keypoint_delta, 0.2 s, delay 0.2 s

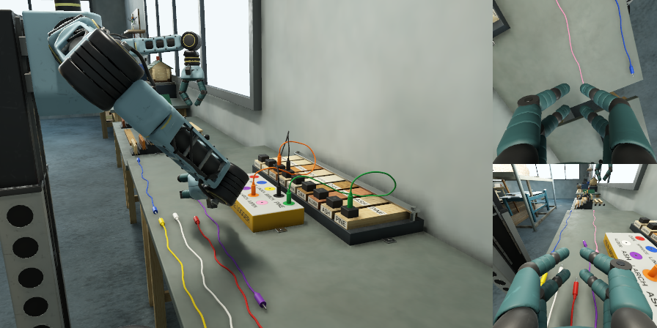R -126 312 946, -38 29 88, 92 0 40, 14, tips 19 -15 131, 19 15 131, -19 15 131, -19 -15 131. L -202 192 1564, -1 100 -8, -100 0 8, 14, tips 19 15 131, 19 -15 131, -19 -15 131, -19 16 131. Base. Camera 419, 0 27 96, 100 2 0

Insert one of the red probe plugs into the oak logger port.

R495539495504493505513493505t500500501i500500500m500500500r500500500 L500500500504500499495500500t500500500i500499500m500499500r500500500 B500500500
